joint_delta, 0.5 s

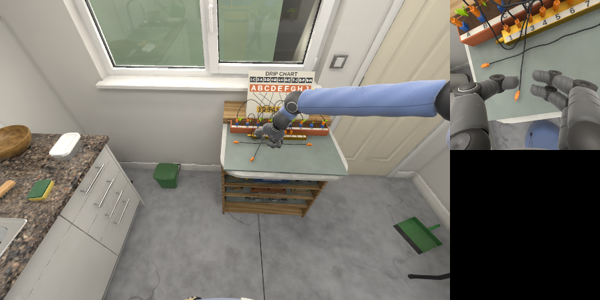R joints 88 39 -114 93 -46 -19 -106, 910 -213 963, 41 10 -91, -35 -90 -25, 21, tips 0 -22 158, 15 21 160, -15 21 160. Torso joints 894. Base. Camera 138 -6 1710, 68 2 -73, 2 -100 0

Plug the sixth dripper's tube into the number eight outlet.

R498367516364294705693501t500499500i500500500m500501500 T506 B500500499
